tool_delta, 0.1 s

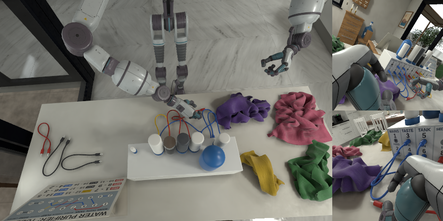R 137 925 443, 63 71 31, 44 0 -90, 11, tips 24 36 133, 26 81 135, 8 54 93. L 486 781 608, -89 43 -14, -6 18 98, 11, tips 24 -36 133, 26 -81 135, 9 -55 93. Base. Camera 970, -5 90 43, 100 5 0

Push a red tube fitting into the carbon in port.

R500500501499500501500t500500500i500501500m500500500 L500500500500500500501t500500500i500500500m500500500 B500500500
